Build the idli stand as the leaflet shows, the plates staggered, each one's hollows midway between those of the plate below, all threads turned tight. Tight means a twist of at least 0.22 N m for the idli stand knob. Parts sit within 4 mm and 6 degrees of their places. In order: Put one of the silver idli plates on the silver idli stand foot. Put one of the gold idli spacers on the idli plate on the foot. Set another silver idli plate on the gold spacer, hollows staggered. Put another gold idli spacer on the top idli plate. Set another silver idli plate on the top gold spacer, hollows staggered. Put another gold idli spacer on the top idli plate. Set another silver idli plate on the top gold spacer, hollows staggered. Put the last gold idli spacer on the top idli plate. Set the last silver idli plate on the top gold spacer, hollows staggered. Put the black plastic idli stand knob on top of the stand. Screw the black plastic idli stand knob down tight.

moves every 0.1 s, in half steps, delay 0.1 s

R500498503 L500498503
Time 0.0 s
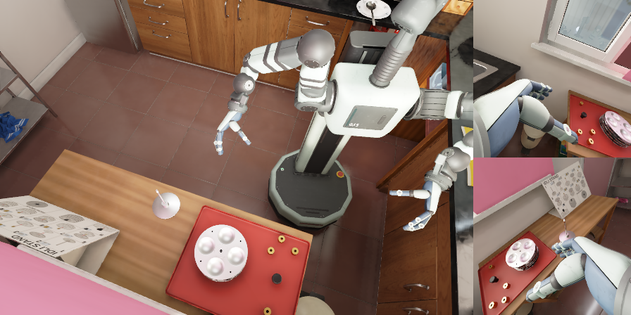C560 R497685366534553422408537485081t513490603i518589604m503590605r489590602e550612394 L615681312410542487479486597080t513510603i518411604m503411605r489410602e715639365

hold
Ri501500500r500491501
Rm501500500r500464495
R502500501i502500500m502500500r502446473
Rr502456456
Rr502479460
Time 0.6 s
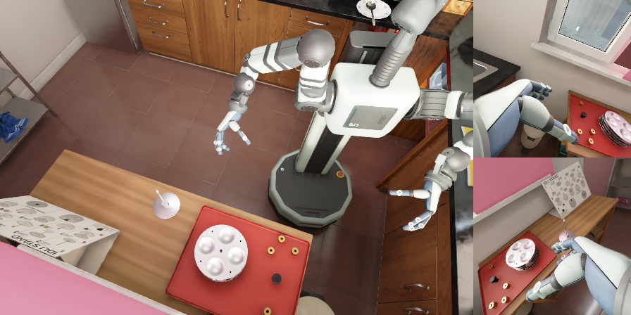C560 R497685366534553422408537485081t513490603i519589604m505590605r490544588e550612394 L615681312410542487479486597080t513510603i518411604m503411605r489410602e715639365

hold
hold
Rr500500497
Lm500501500
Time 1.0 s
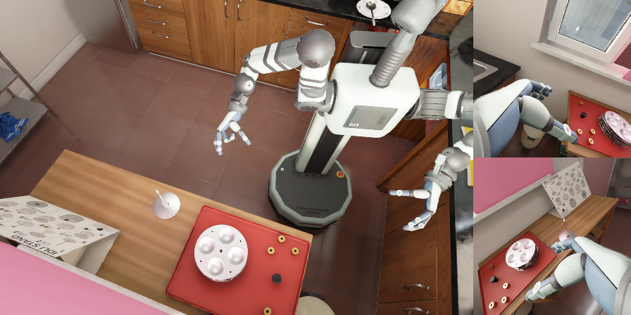C560 R497685366534553422408537485081t513489603i520589604m505590605r491534556e550612394 L615681312410542487479486597080t513510603i518411604m503411605r489410602e715639365

Li498500500m500516499r500509501
Li496500500m500537488r500536496
Li496500500m501547468r502554473
Li497500500m502536463r502545457
Lm502517472r502522462
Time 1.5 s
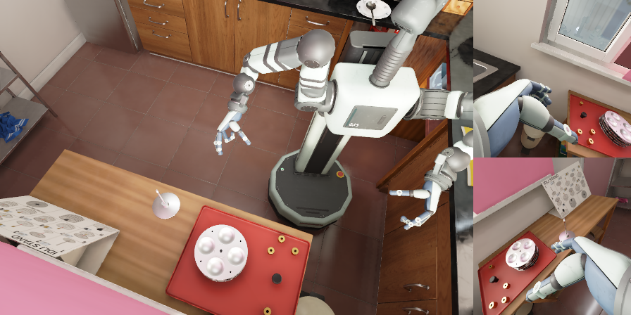C560 R497685366534553422408537485081t513489603i520589604m505590605r491534556e550612394 L615681312410542487479486597065t513510603i514411604m504454585r490456589e715639365

Lr501504480
Lm500502494r500501493
Lm500500496r500500496
Lr500499496
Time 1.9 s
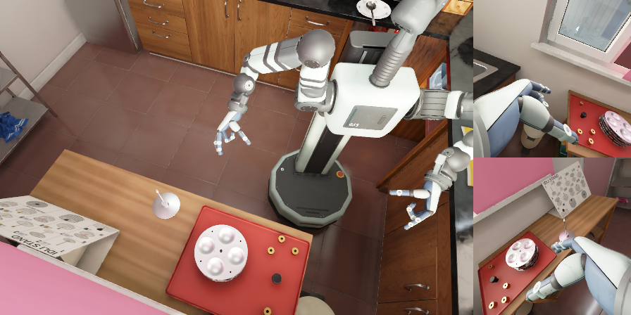C560 R497685366534553422408537485081t513489603i520589604m505590605r491534556e550612394 L615681312410542487479486597060t513511603i513411604m505464565r492467559e715639365

R500502500503498500500
R501508496506494499500
R502514491510492500500e500502493 L502500501
R502518487514488501500e503502492
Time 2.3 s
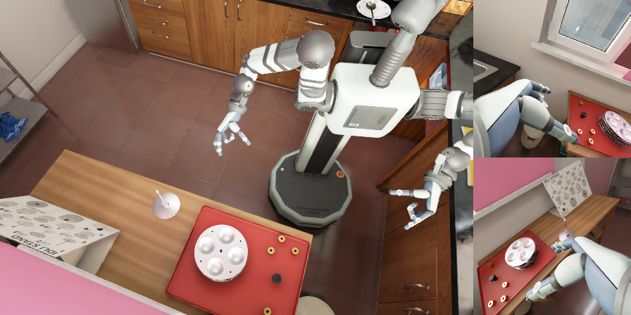C560 R497685366536554424409537484081t513489603i520589604m505590605r491534556e550612393 L615681312410542487479486597061t513511603i513411604m505463562r492466555e715639365

R504522481517484500500e501504488
R505526476519482501500e500506483
R503530472523480502500e501508481
R502532467526476505500e502510477
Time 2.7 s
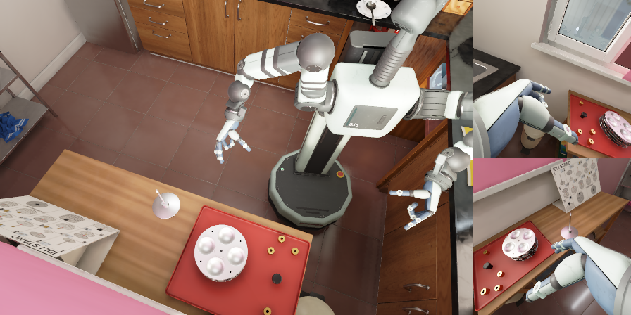C560 R498692361544564438411540478081t513489603i520589604m505590605r491534556e550613390 L615681312410542487479486597060t513511603i513411604m505463562r492466555e715639365

R504534461528474506500e503510475
R506534452528474506500e503512475
R509532444527474507500e503512472
R512530437527472510500e504514471
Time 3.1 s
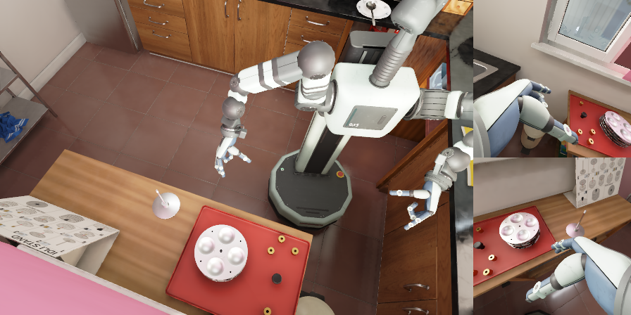C560 R499699353551576459414542471081t513489603i520589604m505590605r491534556e550615386 L615681312410542487479486597060t513511603i513411604m505463562r492466555e715639365

R516530427526470512500e507516470
R524528416522472514500e508518469
R533522408519472514500e508516469
R545518399517474515500e509518467
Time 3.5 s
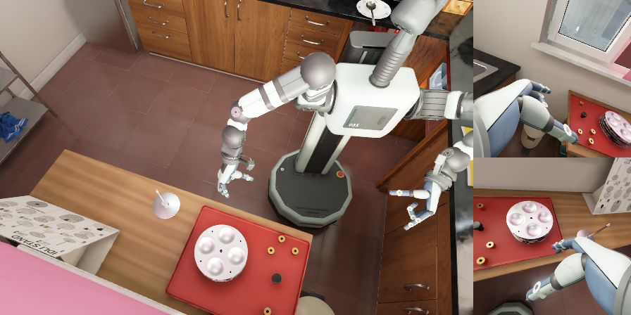C560 R502706335550586489419542460081t513489603i520589604m505590605r491534556e551619378 L615681312410542487479486597060t513511603i513411604m505463562r492466555e715639365

R558516394513476512500e511520468
R573512395508480509500e511522468
R587510395505484506500e514524468
R602510399504490505500e517524467
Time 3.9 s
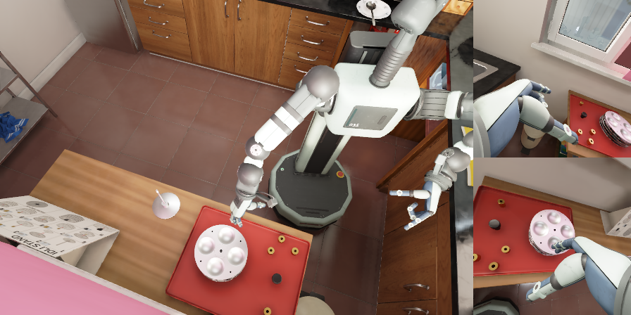C560 R515710312543590505423540450081t513489603i520589604m505590605r491534556e554624371 L615681311410542487479486597060t513511603i513411604m505463562r492466555e715639365

R614508405502494501500e517526467
R623504417498498496500e517526467
R629498426499500492500e517526470
R631492437498502489500e516526472
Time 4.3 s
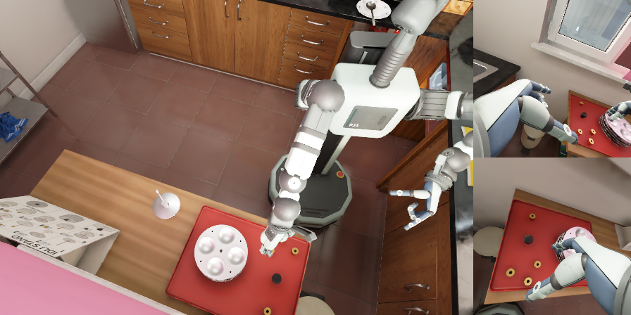C560 R541711291544590508425541448081t513489603i520589604m505590605r491534556e557629365 L615681311410542487479486597060t513511603i513411604m505463562r492466555e715638365

R630488452498506486500e515526476
R627484462499508484500e514526478
R620480472501508481500e514526478
R613476481503510480500e514524481
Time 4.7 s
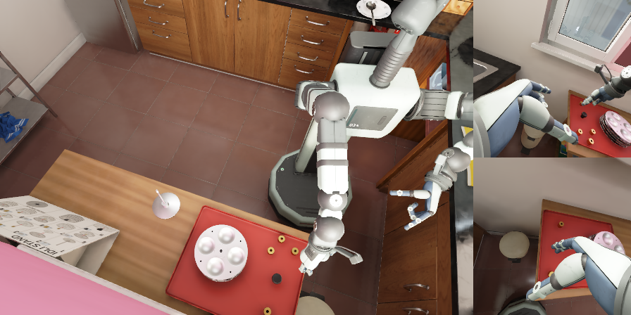C560 R566709280552585505427547450081t513489603i520589604m505590605r491534556e560633362 L615681312410542487479486597060t513511603i513411604m505463562r492466555e715639365

R604476490504512478500e513522482
R594478497505512479500e512522484
R583480502507512480500
R571482505508514479500
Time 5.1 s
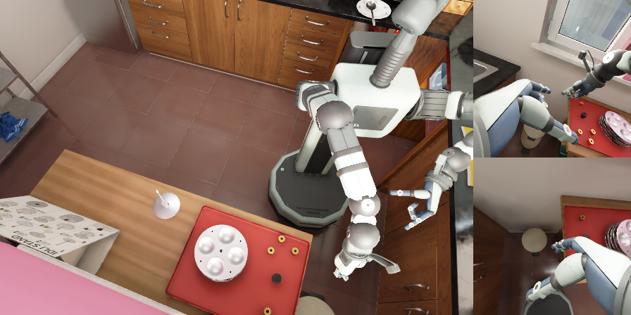C560 R591703277566575502432561459081t513489603i520589604m505590605r491534556e564637357 L615681312410542487479486597060t513511603i513411604m505463562r492466555e715639365

R560484507509512482500
R548486508509510484500
R540488510507508488500e506518489
R528490509506506489500
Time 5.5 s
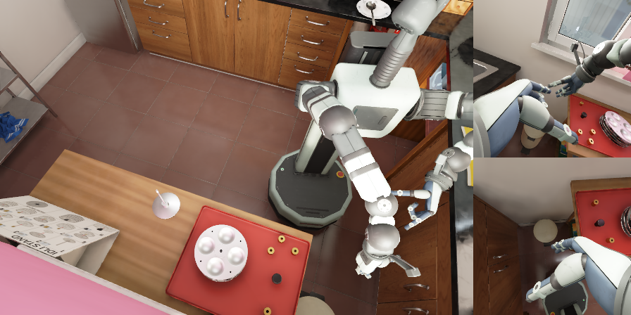C560 R605700277576565501438572469081t513489603i520589604m505590605r491534556e565640356 L615681312410542487479486597060t513511603i513411604m505463562r492466555e715639365

R518492506505506494500
R506496505502504497500
hold
hold
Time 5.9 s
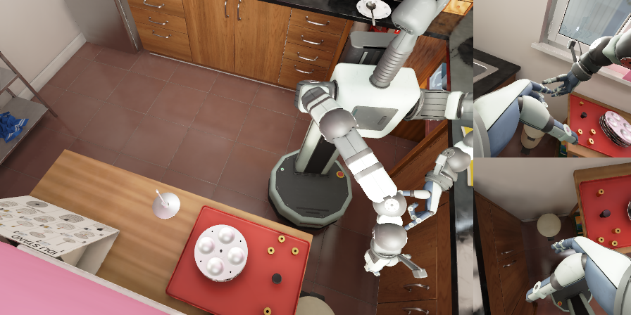C560 R608699278578562500440575473081t513489603i520589604m505590605r491534556e566641355 L615681312410542487479486597060t513511603i513411604m505463562r492466555e715639365

hold
hold
R498498503
R496496505
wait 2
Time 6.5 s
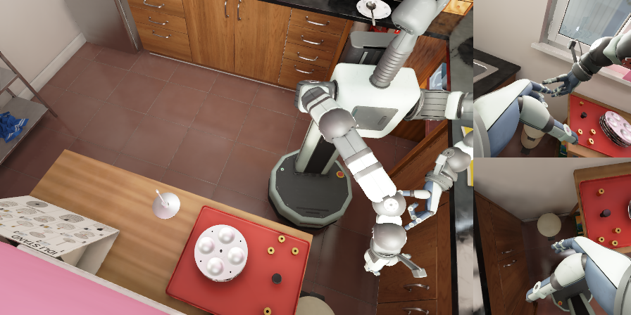C560 R608699278579562500440576473081t513489603i520589604m505590605r491534556e565640356 L615681312410542487479486597060t513511603i513411604m505463562r492466555e715639365

hold
B500499498
B503493491
B507483478
B511473464
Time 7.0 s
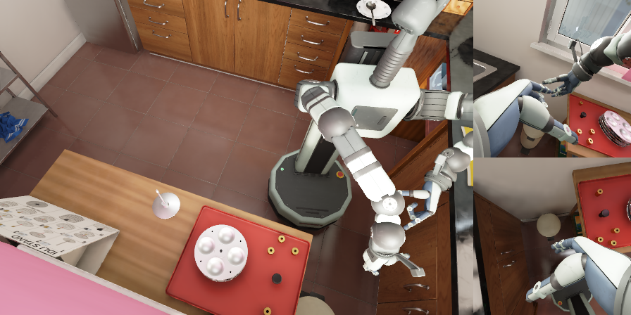C560 R605698278578562498439575474081t513489603i520589604m505590605r491534556e559640356 L613681311410541489481486597061t513511603i513411604m505463562r492466555e710639361

B513464451
R489500502 B516455441
B518449434
B519446429
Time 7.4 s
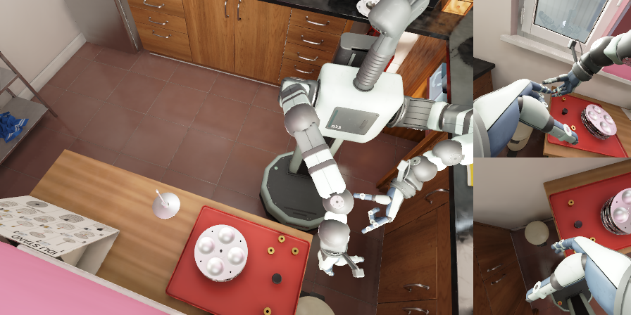C560 R562699278577562486437576484081t513489603i520589604m505590605r491534556e528640363 L575681309409542503497486599061t513511603i513411604m505463562r492466555e677638343

B519445426
B518445426
B518447430
B517452436
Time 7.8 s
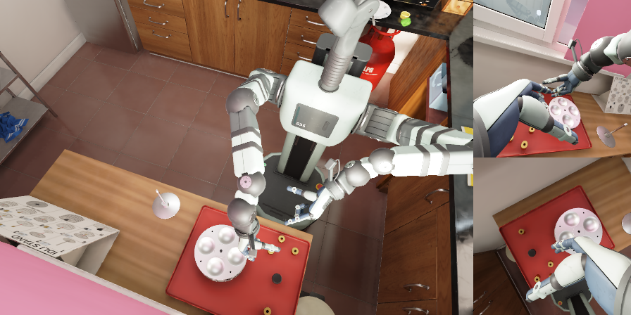C560 R505699290572562469435576498081t513489603i520589604m505590605r491534556e491640380 L525681318412542523518486597060t513511603i513411604m505463562r492466555e633639328

B515459445
B512467456
B509476469
B505487482
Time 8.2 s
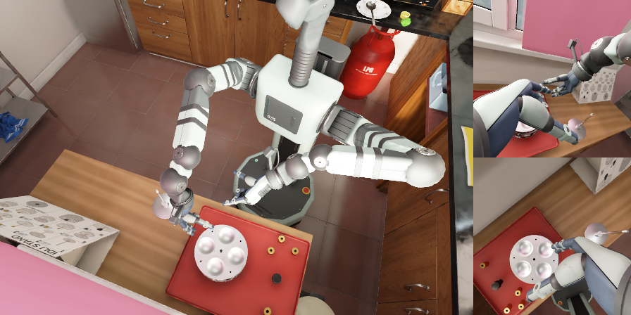C560 R467699306567561458435576508081t513489603i520589604m505590605r491534556e470640395 L490681330417543536533486593060t513511603i513411604m505463562r492466555e603639323

hold
hold
hold
hold
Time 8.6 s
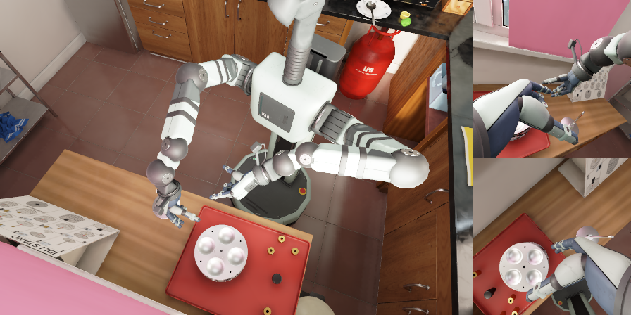C560 R464698308566562457435576510081t513489603i520589604m505590605r491534556e469640396 L488681332417542538535486593060t513511603i513411604m505463562r492466555e601639323

hold
hold
hold
hold
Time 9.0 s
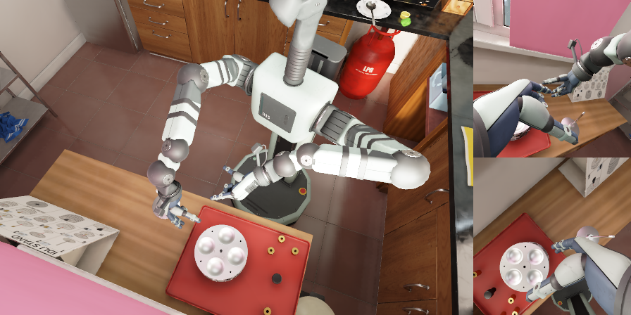C560 R463699308566562457435576510081t513489603i520589604m505590605r491534556e469640396 L487681332418542538535486593060t513511603i513411604m505463562r492466555e601639323

R502516501t500501500i500496501m500499500 L507510498501492498500t500499500i500501500
R499538502t500504501i500493501m500495500 L509522492504484495500t500495501i500504501
R496562499t500508501i500490501m500492500 L511534486504478491500t500492501i500507501
R494576498t500510501i500489500m500490500 L514542481507472488500t500490501i500509501
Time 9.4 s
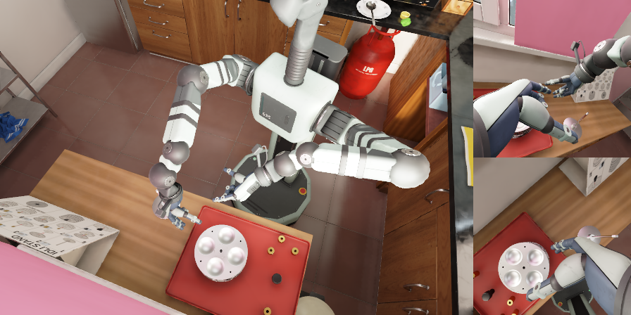C560 R464703308566562457435576510081t513491604i520585605m505588605r491534556e468642395 L489683330416543534529484594058t513509604i513413604m505463562r492466555e599637323

R497580498t500511500i500489500m500489500 L517548480508468486500t500489500i500511500
R498572499t500511500i500489500m500489500 L520548480507466488500t500489500i500511500
R499556502t500511500i500489500m500489500 L520546480507466488500t500489500i500511500
R499536502t500511500i500489500m500489500 L518548479507466488500t500493500i500506500
